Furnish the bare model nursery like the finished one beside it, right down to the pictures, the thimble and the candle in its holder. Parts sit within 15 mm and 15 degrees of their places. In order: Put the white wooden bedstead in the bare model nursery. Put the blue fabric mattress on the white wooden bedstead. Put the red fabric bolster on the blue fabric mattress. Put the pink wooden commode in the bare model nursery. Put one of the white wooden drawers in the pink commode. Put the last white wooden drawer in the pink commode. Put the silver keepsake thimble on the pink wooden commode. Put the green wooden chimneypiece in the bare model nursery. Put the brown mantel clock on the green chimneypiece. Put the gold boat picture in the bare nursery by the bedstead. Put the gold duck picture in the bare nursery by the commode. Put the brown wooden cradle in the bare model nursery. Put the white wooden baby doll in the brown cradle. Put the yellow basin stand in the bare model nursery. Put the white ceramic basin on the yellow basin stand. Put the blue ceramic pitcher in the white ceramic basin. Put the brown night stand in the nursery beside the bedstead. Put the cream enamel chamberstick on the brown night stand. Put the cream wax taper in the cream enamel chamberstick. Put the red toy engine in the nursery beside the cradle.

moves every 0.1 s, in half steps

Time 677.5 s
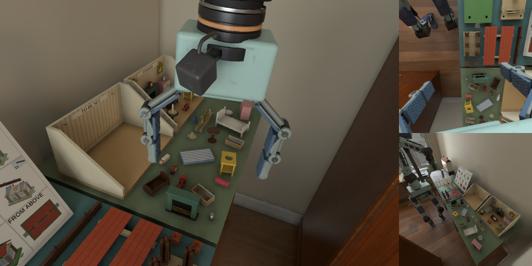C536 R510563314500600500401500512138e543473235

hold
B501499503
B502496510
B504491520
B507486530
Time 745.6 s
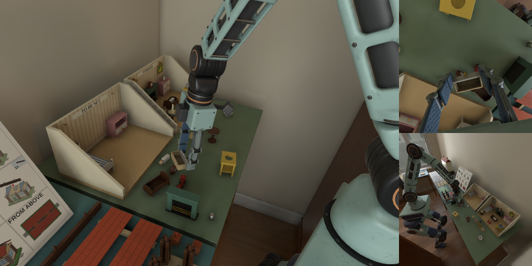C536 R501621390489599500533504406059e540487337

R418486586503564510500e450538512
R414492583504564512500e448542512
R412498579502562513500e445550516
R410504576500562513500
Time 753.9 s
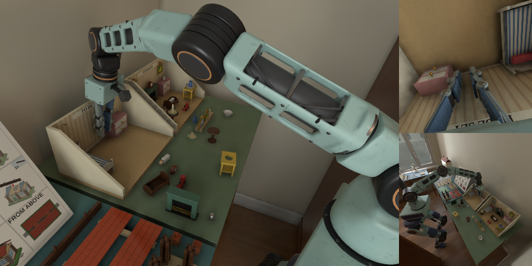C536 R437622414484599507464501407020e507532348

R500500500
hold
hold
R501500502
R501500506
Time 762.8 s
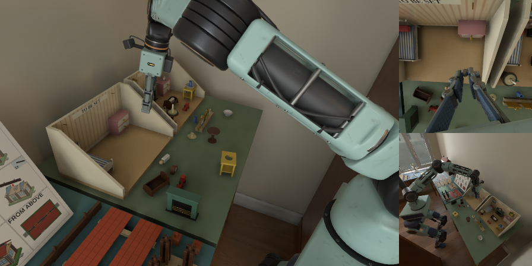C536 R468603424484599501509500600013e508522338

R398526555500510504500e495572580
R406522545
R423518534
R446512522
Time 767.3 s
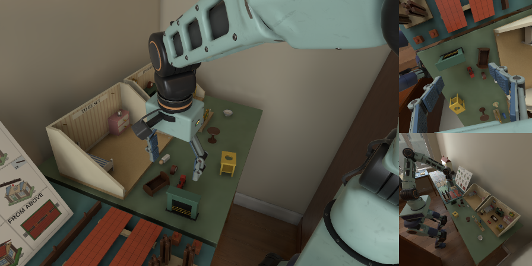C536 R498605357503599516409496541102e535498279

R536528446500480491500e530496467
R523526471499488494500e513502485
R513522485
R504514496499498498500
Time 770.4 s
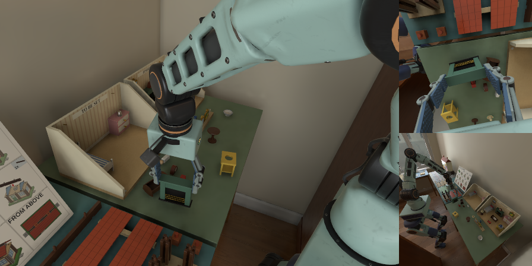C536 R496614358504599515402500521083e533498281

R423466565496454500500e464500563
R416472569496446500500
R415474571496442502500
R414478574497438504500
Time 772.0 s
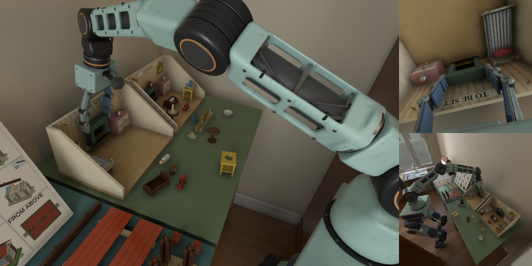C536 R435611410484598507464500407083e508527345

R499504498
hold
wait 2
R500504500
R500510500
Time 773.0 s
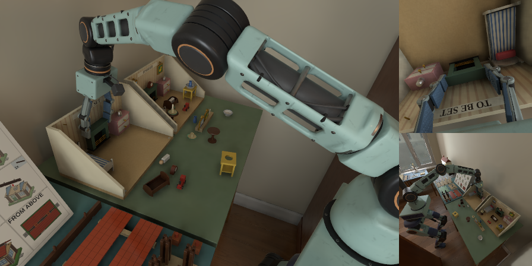C536 R434616410484598507464500407083e507529345

R500516500
R500510500500500500511
hold
hold
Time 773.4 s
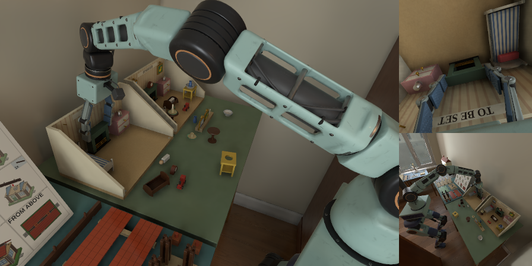C536 R434619409484599507464500407085e507530345

hold
hold
hold
R502488499
R504474500
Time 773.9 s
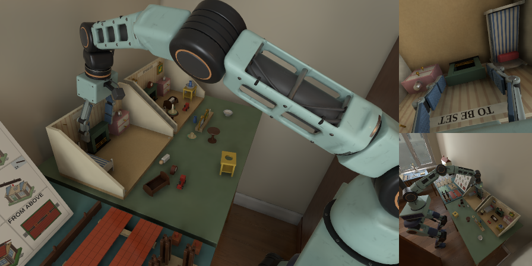C536 R435618409484599507464500407094e507530345

R515460495
R530456489499500498460
R555462481498500496460
R581474473498500496460
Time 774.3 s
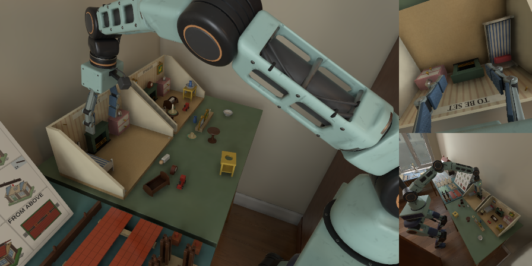C536 R442609407485599506464500407084e510520341

R596488468500500496464e533424450
R599498466e535434454
R599508466497500495500e536444464
R600514468497500495500
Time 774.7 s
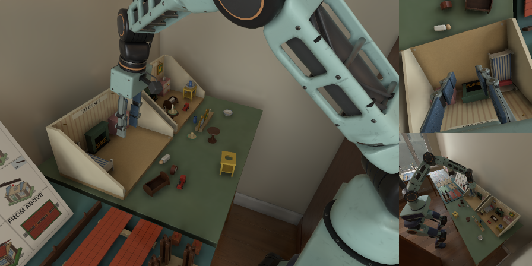C536 R463608400487599506464500407048e519504331

R598520467497498495500
R598524467498498492500
R596530468
R589534472497500495500
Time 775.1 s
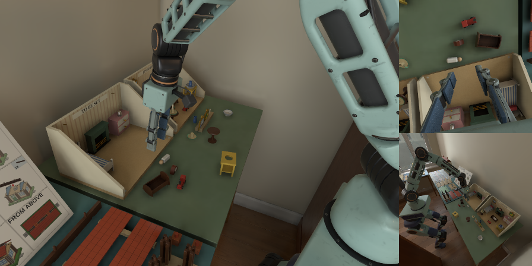C536 R484614393490599505465501406048e528494327

R572538478e514490497
R555540484e503498501
R530534489e496504504
R513524496e492506506
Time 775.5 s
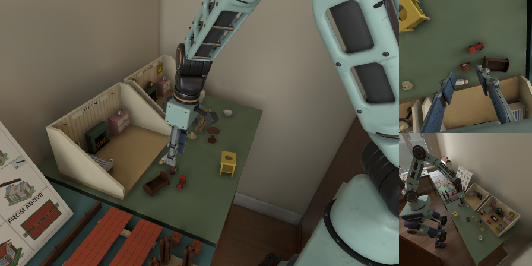C536 R496622389491600504465500406048e530493328

R504512498e493506504
Re498502501
hold
hold
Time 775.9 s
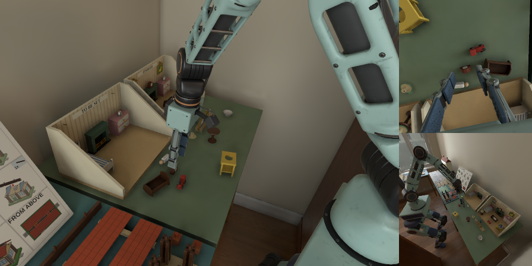C536 R497623389491600504465500406048e529493328

R498508501
R498516501499502498500
R499530503
R498538501500502500500
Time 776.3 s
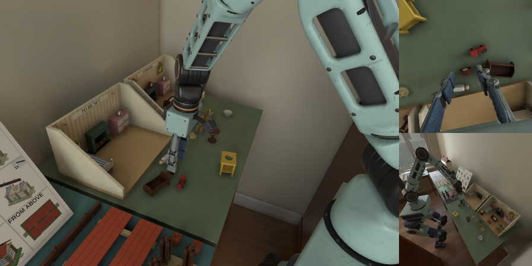C536 R497628389492600503464500407048e527495330

R498538501
R498532501
R498522501
R500514500
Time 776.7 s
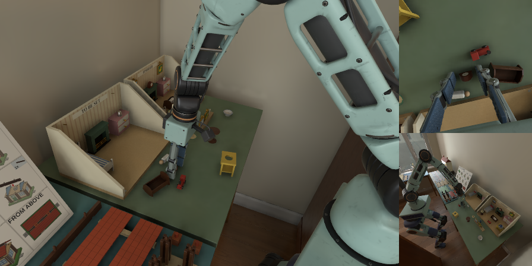C536 R496634389492600503463500407048e524499333

R500506500
R500502500
hold
R500500500500500500477
hold
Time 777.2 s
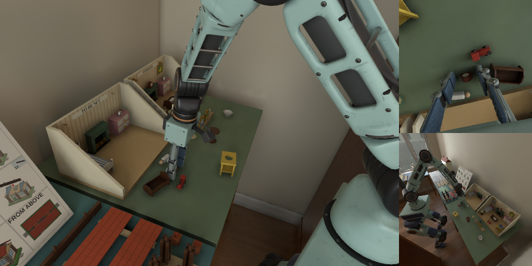C536 R496635389492600503463500407046e524499333

hold
hold
hold
hold
R500500500500500500495
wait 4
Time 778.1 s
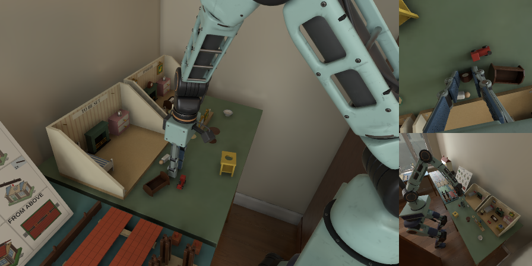C536 R496635389492600503463500407029e524499333

R498488501
R494474501
R477458507
R456450515
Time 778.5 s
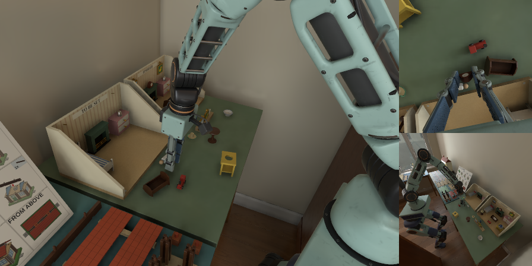C536 R494629390492600504463500407029e525497331

R436446520
R423444525
R416444528e475526495
R414448529
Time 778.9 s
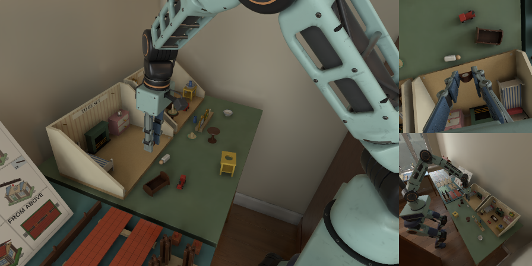C536 R476616396493600503463500407029e521501329

R412452530
R412456530
R410460529
R408464530
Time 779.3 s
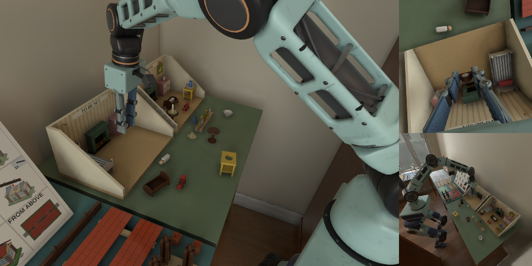C536 R459607402493600503463500407029e515509334

R407470533
R407482533
R419500527
R438516520
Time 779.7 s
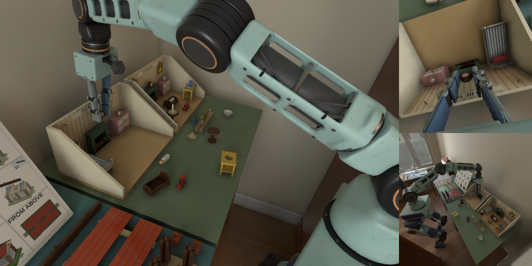C536 R438604408493600503463501407029e509526347

R463522512
R485520505
R494510501
hold
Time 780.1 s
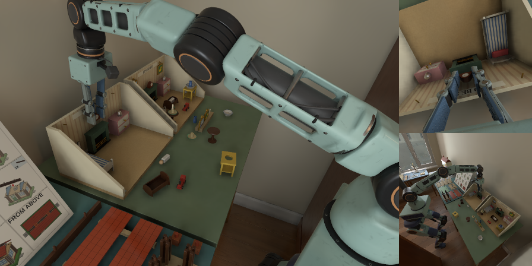C536 R435607409492600503463500407029e508534351

hold
R500500500
hold
R500504500
R500510500
R500518500
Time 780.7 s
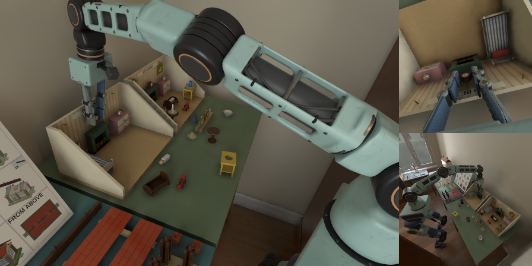C536 R435608409492600504463500407029e508534351

R503524501501498502500
R503524501
R500518500
R498514501
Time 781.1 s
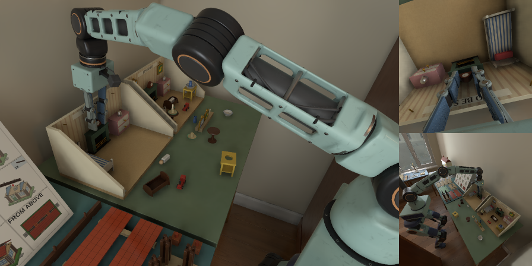C536 R435613409491600504464500407029e507534350

R500510500500500500511
hold
R500500500
hold
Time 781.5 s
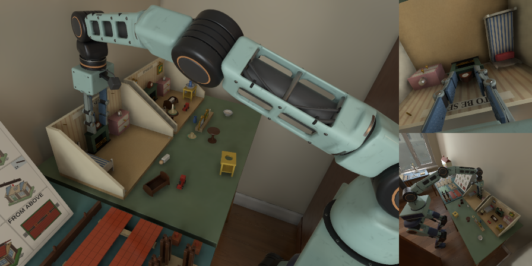C536 R435614410491600504464500407040e507534350

hold
hold
R500488500
R503472501
R511456504e504480494
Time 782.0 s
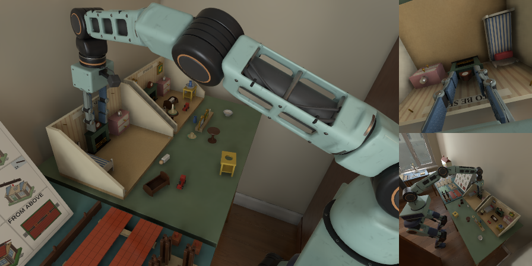C536 R435612409491600504464500407040e508533350

R522450509500500500492
R546456520
R572466533501500502500
R590476542
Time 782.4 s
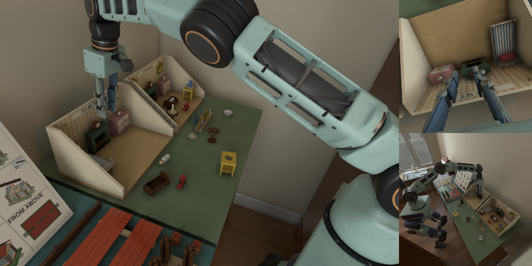C536 R445602414490599504464500407032e511523348

R597486546501500502500
R599494547501500502500e531450500
R601498546e530460503
R602500548503500501500
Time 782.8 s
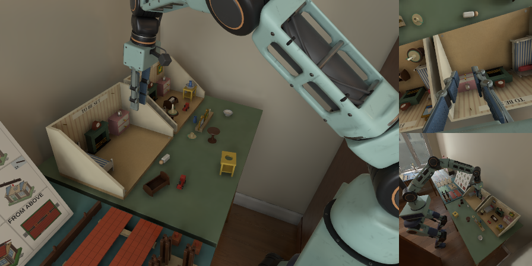C536 R467600424488599505464500407032e519511348

R600504549
R599508547501500502500
R597510548501500502500
R600514549501500502500e532486529
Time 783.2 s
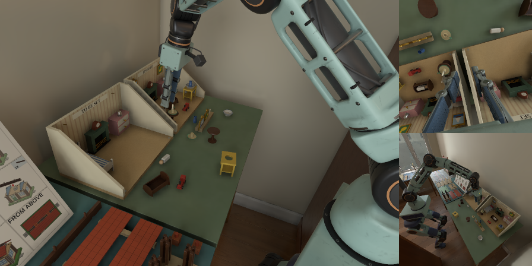C536 R489602435486599506464500407032e527504353

R600516549501500502500e529492532
R597522546501500502500e531496536
R592526546501500502500e530500539
R578530540e522506536
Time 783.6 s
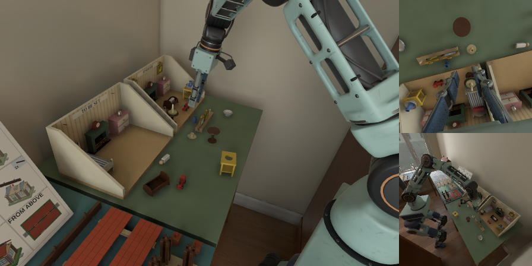C536 R510606445484599506465500406032e534503361

R560532531501500502500e518510531
R535530516
R515524508502500499500
R504512503
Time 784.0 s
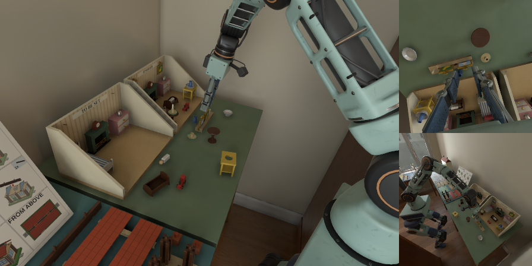C536 R519613450484598507465500406032e537505366

hold
R500500500
R500500500
R500502500
R500506500
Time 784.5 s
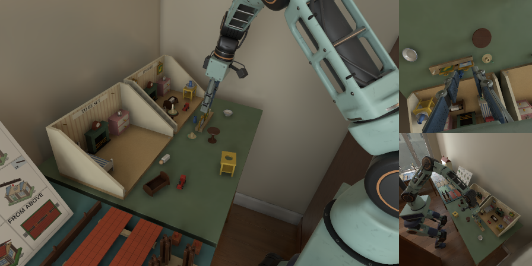C536 R519613450484598507465501406032e537505366

R498514501
R496528502
R496540502
R498540501
